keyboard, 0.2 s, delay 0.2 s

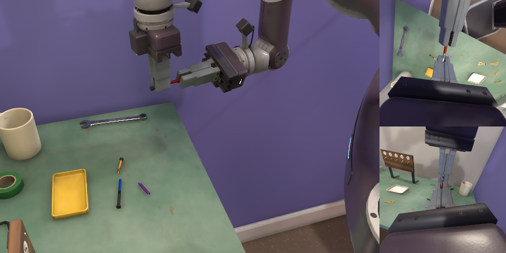R -8 404 664, -86 0 -51, -48 -33 81, 5. L -54 397 637, 3 100 2, 51 0 -86, 5. Camera 614, 0 62 78, 100 -1 0

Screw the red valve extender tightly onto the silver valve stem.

R> i22 j13 z15 L> x5
